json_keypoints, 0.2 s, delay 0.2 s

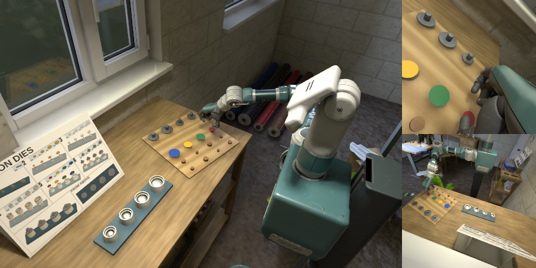R 491 -429 79, 0 0 -100, 98 -18 0, 26, tips 16 18 107, 16 74 107, 7 44 74, -10 40 66, -22 39 59. Base. Camera 118 525 889, 30 -70 -65, -90 -44 6
{"arm": {"points": [490.8, -429.4, 199.3, 468.5, -424.6, 79.4, 513.2, -433.0, 79.3], "thumb": [15.9, 18.3, 106.6], "index": [16.5, 74.0, 107.4], "middle": [6.6, 43.7, 74.1], "ring": [-10.0, 40.2, 66.5], "little": [-21.7, 38.9, 59.5]}, "base": [0.0, 0.0, 0.000]}

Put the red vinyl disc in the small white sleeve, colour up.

{"arm": {"points": [485.5, -473.7, 170.2, 463.8, -469.1, 50.1, 507.5, -478.8, 50.2], "thumb": [16.9, 19.8, 105.8], "index": [16.5, 74.2, 107.5], "middle": [6.6, 43.0, 73.6], "ring": [-10.0, 40.1, 66.9], "little": [-21.5, 38.9, 59.5]}, "base": [0.0, -0.1, 0.000]}
